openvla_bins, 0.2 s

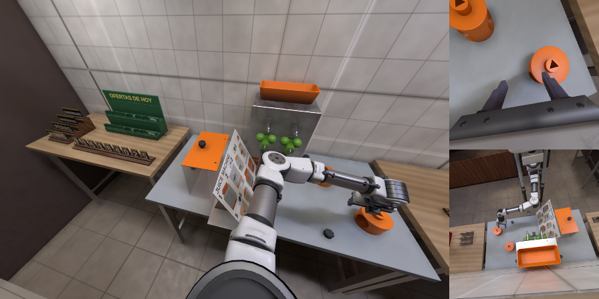R 581 239 633, 34 49 80, 88 13 -46, 71. Base. Camera 717, 0 -76 -65

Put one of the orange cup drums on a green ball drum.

128 128 128 128 128 128 166 127 103 128
